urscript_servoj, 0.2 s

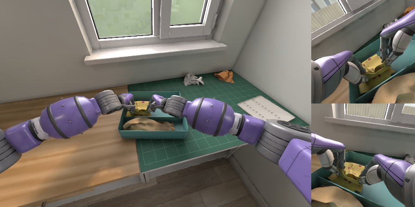R joints 84 26 -81 90 26 -42 83, 585 51 52, 8 47 -88, 99 10 14, 0, tips 15 40 126, 21 54 127, 3 52 126, -13 47 121. L joints 76 44 -67 102 27 -58 62, 584 140 52, 14 -11 -98, -99 4 -14, 0, tips 16 -36 125, 22 -50 125, 6 -48 126, -13 -47 122. Torso joints 430. Base. Head 2 45. Camera 168 3 515, 71 3 -71, 4 -100 0
servoj([1.4722, 0.4620, -1.4200, 1.5687, 0.4625, -0.7245, 1.4425]) # right
rq_move(255) # right
set_thumb([0.015, 0.040, 0.126]) # right
set_index([0.021, 0.054, 0.127]) # right
set_middle([0.003, 0.052, 0.126]) # right
set_ring([-0.013, 0.047, 0.121]) # right
servoj([1.3295, 0.7724, -1.1761, 1.7738, 0.4634, -1.0061, 1.0881]) # left
rq_move(255) # left
set_thumb([0.016, -0.036, 0.125]) # left
set_index([0.022, -0.050, 0.125]) # left
set_middle([0.006, -0.048, 0.126]) # left
set_ring([-0.013, -0.047, 0.122]) # left
set_torso([0.430])
set_base([0.000, 0.000, 0.0000])
set_head([0.0364, 0.7838])

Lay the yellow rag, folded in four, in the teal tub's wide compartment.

servoj([1.4559, 0.4575, -1.4184, 1.5630, 0.4430, -0.7185, 1.4479]) # right
set_thumb([0.017, 0.062, 0.118]) # right
set_index([0.020, 0.040, 0.121]) # right
set_middle([0.005, 0.046, 0.123]) # right
set_ring([-0.013, 0.048, 0.122]) # right
servoj([1.3142, 0.7732, -1.1774, 1.7723, 0.4476, -0.9958, 1.0951]) # left
rq_move(254) # left
set_thumb([0.019, -0.071, 0.107]) # left
set_index([0.019, -0.028, 0.115]) # left
set_middle([0.005, -0.036, 0.120]) # left
set_head([0.0341, 0.7838])
